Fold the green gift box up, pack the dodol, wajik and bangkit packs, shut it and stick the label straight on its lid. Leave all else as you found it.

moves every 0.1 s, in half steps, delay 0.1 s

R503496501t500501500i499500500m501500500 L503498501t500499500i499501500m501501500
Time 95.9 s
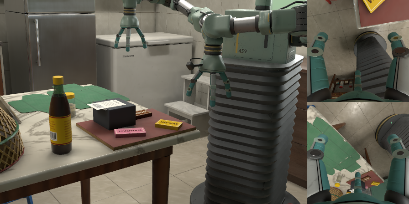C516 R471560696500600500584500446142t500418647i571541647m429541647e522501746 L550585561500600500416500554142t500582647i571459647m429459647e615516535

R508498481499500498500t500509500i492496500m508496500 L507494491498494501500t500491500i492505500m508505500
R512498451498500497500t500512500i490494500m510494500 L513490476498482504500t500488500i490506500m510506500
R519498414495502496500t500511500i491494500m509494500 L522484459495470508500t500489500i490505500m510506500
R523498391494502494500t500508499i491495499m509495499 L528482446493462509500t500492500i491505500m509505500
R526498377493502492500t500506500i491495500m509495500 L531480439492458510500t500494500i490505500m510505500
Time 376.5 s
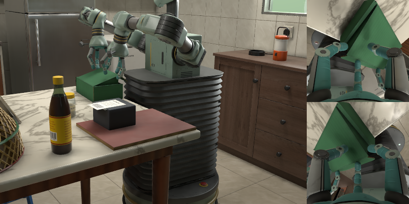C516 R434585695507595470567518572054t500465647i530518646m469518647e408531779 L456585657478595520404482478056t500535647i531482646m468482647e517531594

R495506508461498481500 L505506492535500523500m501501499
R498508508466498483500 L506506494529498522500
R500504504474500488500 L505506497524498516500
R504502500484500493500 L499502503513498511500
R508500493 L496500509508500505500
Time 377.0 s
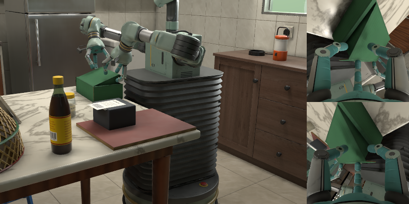C516 R433586696520582446569528567054t500465647i530518646m469518647e407547796 L456586656462582542408472472054t500535647i531482646m470483647e531546585

R508500490 L496498512
R505494490 L495496510
R500480493 L493482504
R496464493 L491466501
R490456492 L489456497i498502501
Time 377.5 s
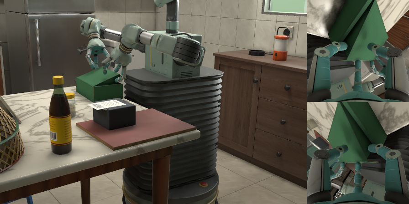C516 R434586694520580443569529566056t500465647i532518647m469518647e407548795 L455586658460580545409471471055t500535647i532481646m470483646e530548585

R488456491 L487456494
R485458490i497498500 L483458491i497503500m500499500
R484460489 L482460490i496503500
R483462487i496497499 L480460491
R484466489e502480487 L480464491i495503499e488478507
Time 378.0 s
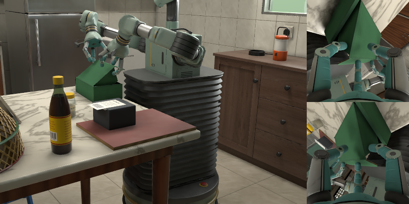C516 R430577692520580444569529566056t500465647i533519647m469518647e407543793 L452577656460580545409471471056t500535647i533481647m469483646e528543586

R489478493i495497499
Ri495497499m501500500 L495488499i494503498
hold
R503498501i495497499 Li494503498
Ri495497499 Li493503499
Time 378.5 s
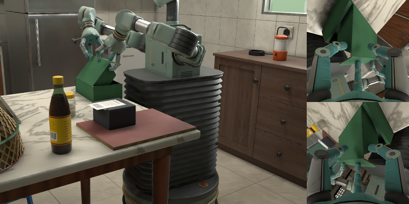C516 R428572690520580443569529566055t500465647i532518647m469518647e408541792 L449572654460580545409471471056t500535647i532482647m469483646e527541587

Li493503499
Ri494498499
hold
Ri494498499m501500500 Li493503498
hold
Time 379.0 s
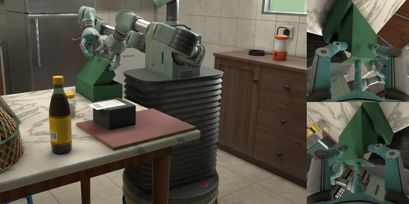C516 R428572690520580443569529566054t500465647i531517647m469517647e408541792 L449572654460580545409471471055t500535647i532483647m469483646e527541587

R504498502 L504498502497500499500i492503498m501499501
R507498508505498504500 L508496502495502499500
R510498513511496510500 L515496502486502497500
R519498512517494518500 L521498511477506493500
R526500508523492523500i496499499 L520500518467506492500i495501499
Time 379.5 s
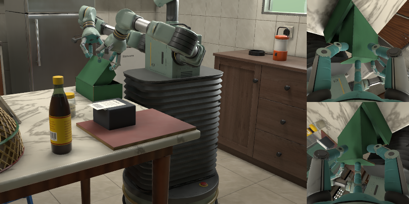C516 R428572691519582446568529567053t500465647i529516647m470517647e408539791 L450572654461582543408471472053t500535647i529484646m469482647e527539588

R526504505523492531500 L519504524461506493500m500501499
R523510503518494534500i497500499 L514510520461504500500i498499500
R515520502504498535500i498500499 L510522513468502512500i499499500
R507530500492500533500 L503530505476502522500
R502538499486500527500i499500500 L500538500484502524500i500500499
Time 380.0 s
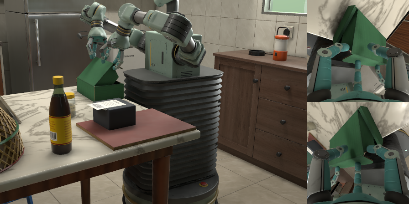C516 R432575693502591458558533575052t500465647i528517646m470518647e410529784 L454575657464591520407467484052t500535647i527483646m470482646e521528593

R499542498486500520500 L497544499487500522500i501500500
R500546500490500518500i501500500 L501546502490500518500i502500500
R504542502490500515500 L505542504490500518500i502500501
R507526503493500511500i501500500 L507526503i502500501
R507510503 Li502500501
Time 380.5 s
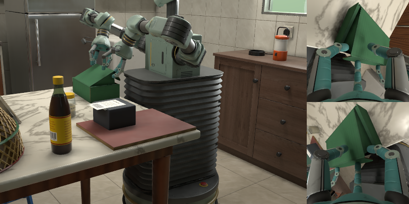C516 R432584693486586450550549571053t500465647i528517646m470518647e409532784 L453584657450586511414451489053t500535647i528483646m469482646e521532592

Ri501500501 L503500501m500501500
hold
Ri501500500 Lm501501500
R500498500 L500500500
R499498498 L497498499 B499500500
R495498496 L493498497 B497500500
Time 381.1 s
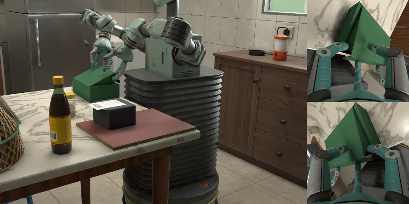C516 R432586693484584449549552570053t500465647i530517646m470518647e409533785 L454586657448585510415448490054t500535647i530483647m469483646e521532592

R492498495 L490498495 B494500500
R487498494 L489498493 B492500500
R483498491 L485498490 B490500500
R479496489 L479498489 B489500500
R477498486e500500496 L476498487e494500501 B487500500
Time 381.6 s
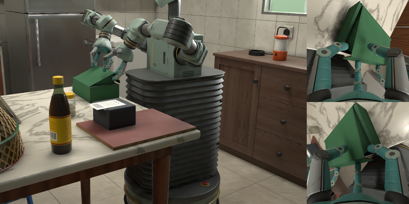C516 R433586693485584449549552570054t500465647i530517646m470518647e411533786 L454586657448585510415449490054t500535647i530483647m470483646e523533593

R475498485 L473498486 B485500500
R472498484 L472498484m501500501 B484500500
R471496482 L471498482 B484500500
R468498482 L468498482 B484500500
R467498480 L467498480 B483500500
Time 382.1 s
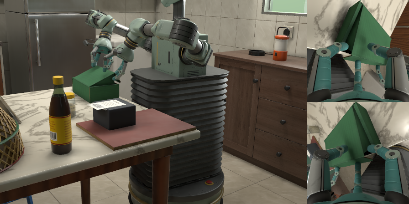C516 R433586693484584449549552570054t500465647i530517646m470518647e417534789 L454586658448585510415449490054t500535647i530483647m470483647e529533597

R468498482 L468498482 B483500500
R472498484 L469498484 B484500500
R472498484 L472498484m501500499 B485500500
R472498484 L472498484 B486500500
R475496485 L476500487 B487500500
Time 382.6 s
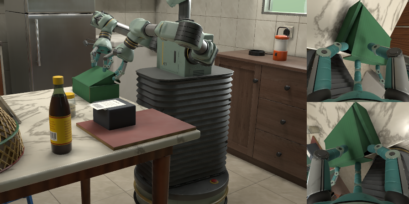C516 R433586693485585449549551570054t500465647i530517646m470518647e423535791 L454586658448585510415449490054t500535647i530483647m470482647e534535601

R479496489 L479498489m501501499 B488500500
R485498490 L484498489 B490500500
R489498493 L488498491 B493500500
R491498493 L490498495 B495500500
hold
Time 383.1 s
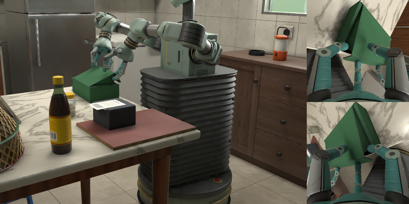C516 R433586693484584449549552570054t500465647i530517646m470518647e428536792 L454586658448585510415449490054t500535647i530483647m470483646e537536604

R497498499 L497498499
hold
Lm500501501
hold
hold
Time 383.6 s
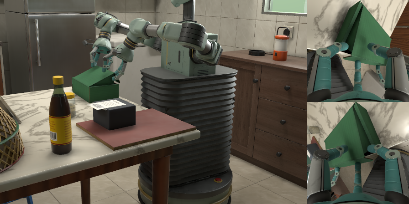C516 R432586693485584449549552570054t500465647i530517646m470518647e428536792 L453586657448585510415449490054t500535647i530483647m470482646e537536605

R496494509509506492500t500505500i496498500m504497500 L506496494503494489500t500499500i498501500m501501500
R492492519517510485500 L512492486506490478500t500495499i493504498m506504498
R487488524524514478500m501499500 L517490478508484467500t500494499i492505498m508504498
R486490527528516476500t500502499i497498499m505497498 L519488477508484463500t500494499i492504498m508504498
R487488529531518474500t500506498i493496498m509495497 L520488474509482460500
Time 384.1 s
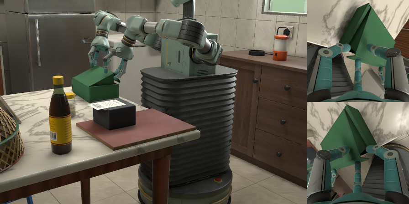C516 R431585696490590459558539571046t500470646i527515646m472516647e429534791 L456585654459591510410461482042t500530646i524486645m474485645e536534606

R487490529531518474500t500500501i500500501m501500500 L519488477509482460500i498501499
R491490524531518474500t500499501i501501501 L516492481510482462500t500501501i504497502m497498502
R494496517531518474500 L513496487508482463500t500502501i505497502m496498502
R499502510531518474500 L509502495508482463500
R502506503531518474500 L504504500507482461500
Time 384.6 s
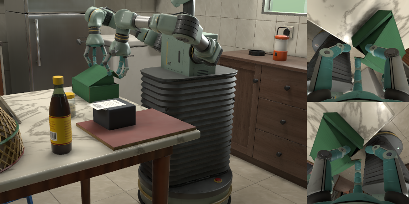C516 R429584702505598482573508568043t500470647i525515646m474515646e430529784 L460584650487598513406492468042t500529646i525485646m475485646e531530610

R504506500528516476500 L503506505508484463500
R506506499524514478500 L503506505507486468500
L502504503505490481500
R503502501507504496500m500499500
hold
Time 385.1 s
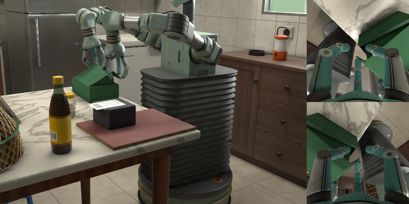C516 R429586702520598499579485559044t500470647i526515646m474516646e431528773 L461586650509598518411516458044t500530646i526485647m474485647e522528616

hold
R501498502500500500500
hold
hold
R503498501
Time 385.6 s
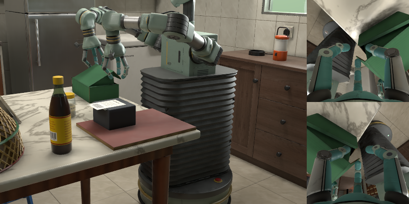C516 R429586702520598499579484559044t500470647i526515646m474515647e431528773 L461586650508598518411516458044t500530646i526485647m474485647e522528616

hold
R502494499m500499500 L499494503
R499488494502500499500 L492488502501500497500
R497484490502500496500m500499500 L488484503502500496500
R500486488 L489486504
R502492492 L494492506
R507494491 L496496509
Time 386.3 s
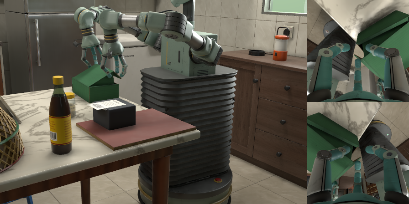C516 R429584701522598500579482559044t500470647i526515646m474515647e431527770 L459584651510598519411517458044t500530646i526485647m474485647e520528618

R502486492499500503500 L494488506498500501500
R493472488497500507500 L486472499496500505500
R488466488491500512500 L484466496493502511500
R493476492486500520500m500501500 L489476497487502522500
R501490497483500526500t500499500 L498490501484502528500
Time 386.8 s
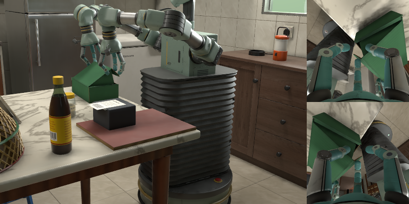C516 R427580699519598499580486558043t500471647i526515646m474515647e433525768 L456580650508598517411515457044t500530646i526485647m474485647e519525619

R505500501482498532500 L503500505482502532500
R507504500480498533500 L504504507482502532500
R508508502479498531500m500499500 L506508506482502532500
R508508502481498530500 L506510506482500532500m500501500
R508510502481498530500 L506510506482500532500
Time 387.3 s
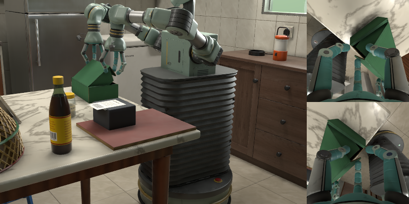C516 R427581699497599486580511559044t500470647i526515646m474516647e432524777 L456581650486599504410489457045t500530647i526485647m474484647e526524615

R508510502482498532500 L506510506482500532500m500502500
R508512502479500531500 L506512506482502532500
R508512502479500531500 L506514506482502532500
R508514502481498530500 L506514506482502532500
R508516502482498532500e501502513 L506516506481502530500e509502495
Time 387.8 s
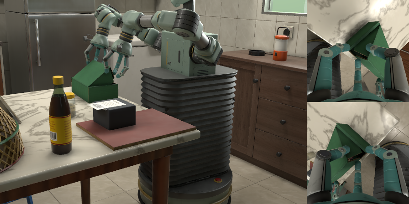C516 R427584699474592472575538555044t500470647i526515646m474515647e432526785 L456584650463593490416463460045t500530647i526485647m474485647e532525611

R508516502482498529500 L506516506481502530500t500499500e505502497
R510512501486498523500 L504514507485502525500e500502500
R507506500491498512500 Lm501501499
hold
hold
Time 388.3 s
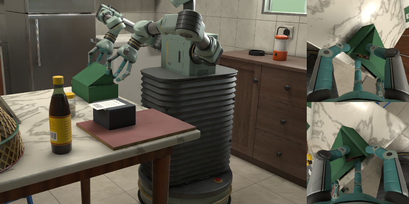C516 R428587699458582462566557550044t500470647i526515646m474515647e432526787 L457587651446582480425443466044t500530647i526485647m474485647e534526610

Lm501501500
hold
R504502500499498505500 L502502503498500504500
R507510500494498513500 L503510505493500511500
R510516501494498513500 L507516508493500511500
R511516503 L508518509495502508500
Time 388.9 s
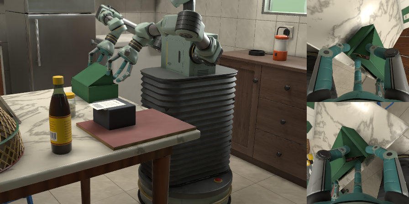C516 R428588699454579460563561549044t500470647i526515646m474515647e431527787 L457588651443579478428439467044t500530647i526485647m474485646e534526610

R511512503502500496500 L507514508502502496500
R510508501510500482500t500501500 L506508506510502482500
R508502502516498472500 L506502506516502472500
R507500500520498467500 L503500505520502467500
R507500500520498467500 L503500505520502467500
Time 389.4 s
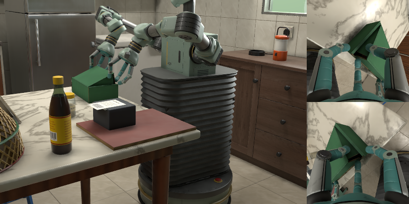C516 R430591700462585465568552551044t500470647i526515646m474515647e431528786 L459591652451585483422448464044t500530647i526485647m474485646e533528610

R507502500522498466500 L503502505522502466500m500499500
R505502501519498465500 L503504505520502467500
R505506501520498467500 L503506505520500467500
R501496502519496473500t500494500i505502500m496502500 L503496501515504470500t500506500i505498500m495497500
R492478507516490481500t500493500 L502478492509510476500t500507500
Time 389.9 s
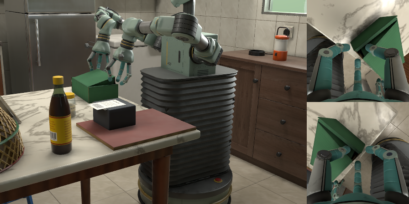C516 R431592701485597479578524558044t500470647i526515646m474515647e430529784 L460592653474597497413475458044t500529647i526485647m474485646e530529611

R490462503518484487500t500492500i504502500 L497462490503518477500t500507500i504498500m496498500
R495456491521476488500m498501500 L489456502502524476500t500505500
R509464472523474488500t500499500 L478464522501528474500t500501500
R517480455523474488500t500502500 L469480537501528474500t500499500
R522502454520478490500 L470502539498524478500t500498500
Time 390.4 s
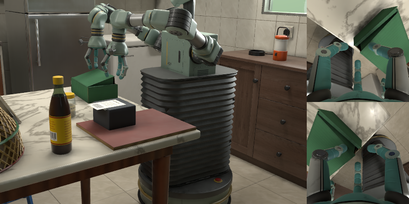C516 R431585699499600493570506571055t500463647i530517647m470517647e432524776 L458585654493600502404494472055t500537646i530483647m470482646e525524616

R516524469514484492500 L481522530500516484500
R511534487508492493500 L493534516501508490500
R508536498505498492500 L500536507503500493500
R506532499503502493500 L503532505504498495500
R504526500500504496500 L502526503505496497500
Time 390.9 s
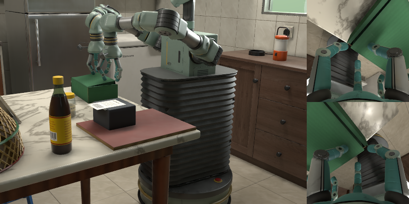C516 R434591694505600502564495577054t500465646i530517647m470517647e433525763 L454591659505600503402505481054t500535646i530483647m470482646e514526623

R503518501 L504516502
R504510502499502498500 L503508501503498501500
hold
Rt500499501
hold
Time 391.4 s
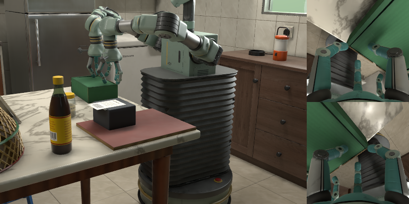C516 R434594694507600501565495576054t500465646i530517647m470517647e432528763 L455594659505600505402506480054t500535646i530483646m470482646e513528622

hold
R501490502 L503490501
R500476504501504497500 L503474498501500502500i500499500
R498454508499512498500 L506448494505502504500
R497438514496522498500t500505500i496498500m504498500 L511424491509504507500t500496500i496502500m503502500
R494436522495532496500t500506500m505498500 L516406492517506513500t500495500m504503500
R490442529494538494500t500506500i496498500m505498500 L519396493524508521500
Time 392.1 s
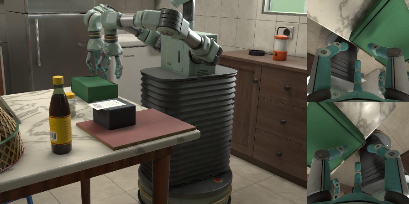C516 R433586695508600500571494570051t500467647i529517647m471516647e433525765 L455585658503600509402504481051t500533646i529483646m471483646e516525622

R485454537495542491500t500506500i496498500m505497500 L519402496529510525500t500495500i496502500m504502500
R482462541495544491500t500505500i496498500m504497500 L518416499530512526500t500495500i496502500m504502500
R483470545494544490500i496498500m504498500 L517432501531512528500i496502500m504502500
R483472545494544490500t500503499i497498499m503498499e498498555 L516444504531512528500t500495500i496502500m504502500e553524459
R484474547496542489500t500507497i493496497m508496497 L516456504531510528500t500495500i496503500m504502500
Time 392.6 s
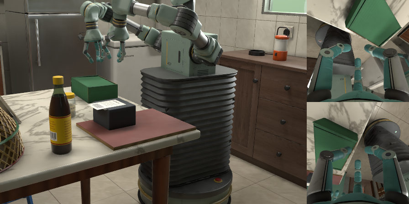C516 R430577703513599491590492543036t500474647i523514647m478513647e433523777 L459565658485594531401488489038t500526646i523486646m477487646e530524614

R483474545497542490500t500500499i499499500m501500500 L516466504531510528500i496503500m504502500
R484476547497542490500t500499501 L515474502527508526500t500495500i496503500m504502500
R483476545495544491500 L513478502522508522500t500495500i496502500m504503500
R484476547496544489500m498501501 L508486502513506513500i496502500m504503500
R484478547496542489500 L504492502506502506500t500495500i496502500m504503500
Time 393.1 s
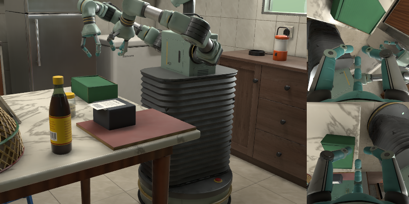C516 R426572713517597483598485512033t500475647i521512646m479512646e433523790 L461558659471581551405471491024t500519646i518490647m482490647e540532605

R485480544496542486500m499500500 Lt500495500i496502500m504502500
R484482543496542486500 Li496502500m504502500
R484484543498542485500 Lt500495500i496502500m504502500
R485486541498540485500 Lt500495500i496503500m504503500
R485488541500540484500 Li496503500m504503500
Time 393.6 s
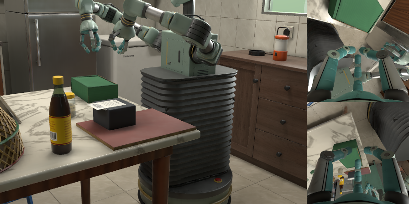C516 R422568723520594474594474480034t500475647i522512646m478513647e434526802 L461558659470580552405470491011t500512646i513493647m488493647e541533604

R487490540499540482500 Lt500495500i495503500m505503500
R486492539500540481500 Lt500495500i495502500m505502500
R486494539499540479500 Lt500495500i495503500m505502500
R486494539499540479500 Lt500498499i497502499m503502499
R486494539499540479500 Lt500495498i494504497m506504497
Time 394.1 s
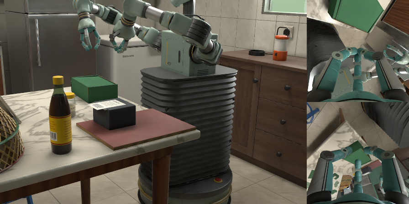C516 R418566731524591466579461452034t500475647i522512646m478513647e436529811 L461558659470580552405470491000t500506647i508495648m493495648e541533604

R486494539499538479500 Li494504496m507504496
R488494538499538479500
R488494538499538479500 Lm506504497
R488494538499540479500
R486492539499540479500
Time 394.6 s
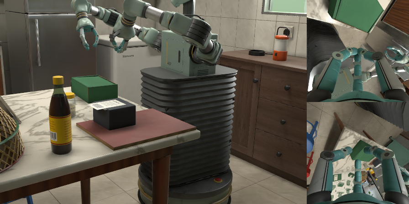C516 R415565740527586458554450432034t500475647i522512646m478513647e438533819 L461558659470580552405470491000t500506647i507496647m493496647e541533604

R488492538500538481500
R490494534500534484500
R493494527499528487500
R496496516499518491500
hold
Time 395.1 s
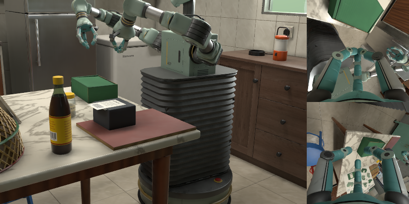C516 R412564747526582450526444422034t500475647i522512646m478513647e441537827 L461558659470580552405470491000t500506647i507496647m493496647e541533604

hold
Li495503497m505503496
R502496499500500500500
R503496501 Lm505503497
hold
Lt500496497 B501501504
B504502512
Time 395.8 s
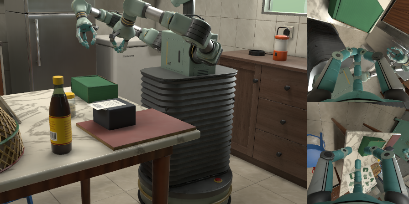C516 R411564748526582449524444421034t500475647i522512646m478513647e441538828 L461558659470580552405470491000t500506647i507495647m493495647e541533604

Li495503497 B507503521
B510504529
Lt500496498m505503497 B512505538
R503498498 B515506546
B517508553
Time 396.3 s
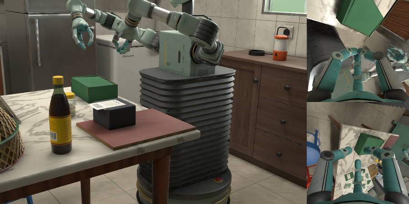C516 R409564733530582451530444423034t500475647i522512646m478513647e432538815 L465558649466580549406470484000t500506646i507495647m493495647e550533601

B519509560
B521510567
Lt500497498 B523511572
B525512577
B526512581
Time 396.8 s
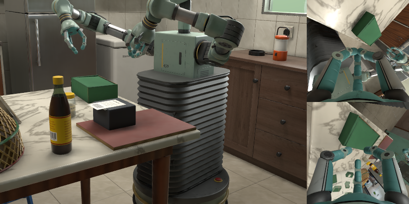C516 R407564693540582459546444432034t500475647i522512646m478513647e412538778 L481558623456580541412470464000t500506647i507495647m493495647e574533595

B527513584
B527514586
B528514588
B528514588
B528514587
